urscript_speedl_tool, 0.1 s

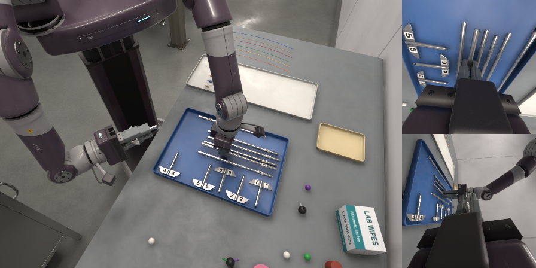R -152 546 379, 88 1 48, -6 -99 12, 9. L 71 682 398, -1 100 1, 37 -1 93, 9. Base. Camera 717, 0 83 56, 100 0 0

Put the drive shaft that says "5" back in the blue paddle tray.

speedl(in_tool([0.000, 0.000, 0.000, 0.00, 0.00, 0.00]), a=5) # right
rq_move(255) # right
speedl(in_tool([0.001, 0.002, 0.045, 0.00, 0.00, 0.00]), a=5) # left
rq_move(255) # left
set_base([0.000, 0.000, 0.00])
